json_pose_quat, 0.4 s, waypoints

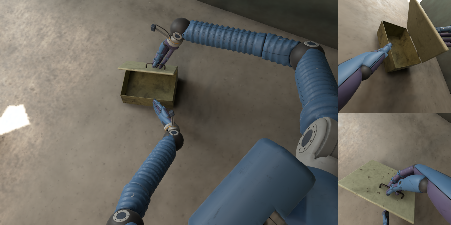R 778 -564 211, 25 74 -63, 20 -67 -71, 1, tips 15 35 144, 23 53 141, 6 49 140, -10 48 137. L 629 -479 108, -11 -94 -33, -87 -7 49, 31, tips 62 -120 83, 27 -160 112, 4 -172 118, -18 -163 112. Camera 313 121 1667, 20 -32 -93, -90 -43 -4
{"right": {"position": [0.778, -0.564, 0.211], "rotation": [0.403, -0.901, -0.039, -0.155], "gripper": 0.001, "thumb": [0.015, 0.035, 0.144], "index": [0.023, 0.053, 0.141], "middle": [0.006, 0.049, 0.140], "ring": [-0.010, 0.048, 0.137]}, "left": {"position": [0.629, -0.479, 0.108], "rotation": [0.521, 0.686, -0.440, 0.253], "gripper": 0.031, "thumb": [0.062, -0.120, 0.083], "index": [0.027, -0.160, 0.112], "middle": [0.004, -0.172, 0.118], "ring": [-0.018, -0.163, 0.112]}}

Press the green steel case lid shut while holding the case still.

{"right": {"position": [0.766, -0.524, 0.181], "rotation": [0.309, -0.931, -0.071, -0.180], "gripper": 0.000, "thumb": [0.016, 0.052, 0.141], "index": [0.021, 0.040, 0.136], "middle": [0.006, 0.047, 0.139], "ring": [-0.010, 0.047, 0.137]}, "left": {"position": [0.629, -0.480, 0.108], "rotation": [0.524, 0.682, -0.444, 0.251], "gripper": 0.030, "index": [0.028, -0.158, 0.114]}}
